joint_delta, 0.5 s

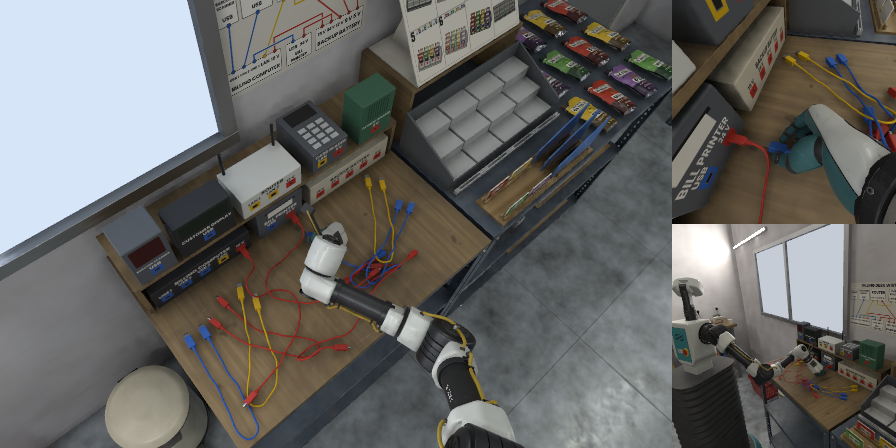R joints 10 44 84 7 -80 134, 451 -627 849, 59 -12 -80, -49 -84 -23, 7, tips 15 31 125, 15 63 126, 7 44 74, -10 41 66, -22 39 60. Torso joints 332. Base. Camera 228 -53 1967, 14 -49 -86, -93 -35 5

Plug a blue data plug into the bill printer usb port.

R546412446299484446499t500500499i499500499m500500500r500500500l500500500 B500500500
